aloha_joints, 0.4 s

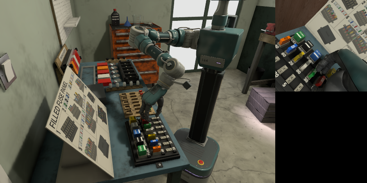R joints 99 30 -105 99 58 -82 99, 610 -66 91, 2 0 -100, 91 -41 2, 34, tips 15 22 124, 24 69 125, 6 74 125, -10 41 66, -21 39 59. Torso joints 643. Camera 1115 226 556, -70 -51 -51, -59 81 0
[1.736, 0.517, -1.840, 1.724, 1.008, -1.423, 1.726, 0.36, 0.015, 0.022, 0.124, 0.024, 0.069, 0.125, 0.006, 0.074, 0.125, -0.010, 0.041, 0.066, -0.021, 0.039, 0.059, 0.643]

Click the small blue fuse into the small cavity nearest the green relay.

[1.774, 0.715, -1.883, 1.927, 0.961, -1.250, 1.531, 0.17, 0.015, 0.032, 0.125, 0.024, 0.061, 0.126, 0.006, 0.061, 0.125, -0.010, 0.041, 0.066, -0.021, 0.039, 0.059, 0.643]
